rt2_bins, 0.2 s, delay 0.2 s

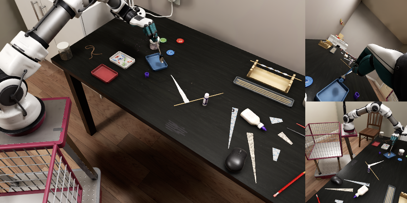R 680 -629 145, -46 -43 -78, -57 -52 63, 0, tips 16 39 123, 16 54 125, 7 44 66, -10 41 59. Camera -313 -539 882, 64 -5 -77, -8 -100 0

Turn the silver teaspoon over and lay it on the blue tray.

0 137 136 114 128 128 129 255 128 128 128 128 128 128 128 128 128 128 128 128
